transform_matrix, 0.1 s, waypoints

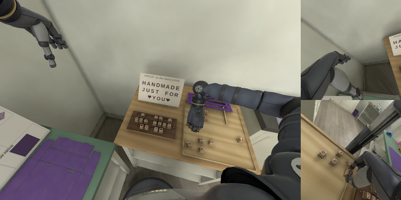R 356 -308 87, 0 -1 -100, -93 37 0, 4, tips 15 33 124, 16 60 126, 7 44 65, -10 41 57, -22 41 52. L 537 202 474, 0 0 -100, -100 0 0, 96, tips 15 12 123, 21 -106 124, 4 -106 125, -13 -107 122, -28 -104 102. Base. Camera 126 -16 665, 63 -13 -77, -21 -98 0
right matrix: -0.369 -0.929 0.000 0.356 -0.929 0.369 -0.012 -0.308 0.011 -0.005 -1.000 0.087; gripper: 0.004; thumb: 0.015 0.033 0.124; index: 0.016 0.060 0.126; middle: 0.007 0.044 0.065; ring: -0.010 0.041 0.057; little: -0.022 0.041 0.052
left matrix: 0.001 -1.000 0.000 0.537 -1.000 -0.001 0.001 0.202 -0.001 0.000 -1.000 0.474; gripper: 0.096; thumb: 0.015 0.012 0.123; index: 0.021 -0.106 0.124; middle: 0.004 -0.106 0.125; ring: -0.013 -0.107 0.122; little: -0.028 -0.104 0.102
base: 0.000 0.000 0.000

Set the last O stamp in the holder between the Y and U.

right matrix: -0.392 -0.920 0.010 0.385 -0.918 0.390 -0.066 -0.213 0.057 -0.035 -0.998 0.087; gripper: 0.000; thumb: 0.017 0.051 0.119; index: 0.019 0.043 0.119; middle: 0.007 0.045 0.063; little: -0.022 0.042 0.051
left matrix: 0.001 -1.000 0.000 0.537 -1.000 -0.001 0.000 0.203 0.000 0.000 -1.000 0.474
